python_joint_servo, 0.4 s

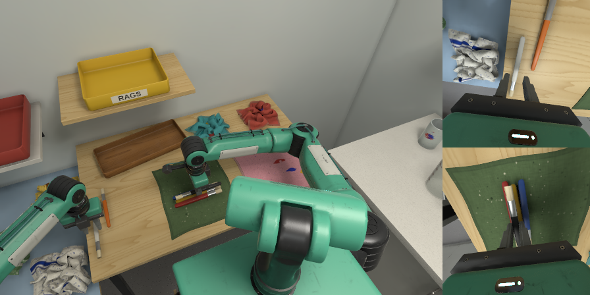R joints 78 19 -80 107 80 -99 -4, 497 2 53, 0 0 -100, 100 -1 0, 14. L joints 86 71 -88 118 88 -89 47, 490 363 54, -1 0 -100, 0 -100 0, 30. Torso joints 624. Base. Camera -68 157 921, 61 -27 -74, -39 -92 1
right.servo_j([1.358, 0.334, -1.389, 1.867, 1.400, -1.733, -0.062])
right.gripper.move(0.014)
left.servo_j([1.501, 1.232, -1.545, 2.059, 1.533, -1.548, 0.823])
left.gripper.move(0.030)
torso.move(0.624)
base.move(0.000, 0.000, 0.000)

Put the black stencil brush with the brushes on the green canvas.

right.servo_j([1.357, 0.338, -1.388, 1.871, 1.401, -1.733, -0.063])
right.gripper.move(0.000)
left.servo_j([1.501, 1.230, -1.545, 2.059, 1.532, -1.548, 0.824])
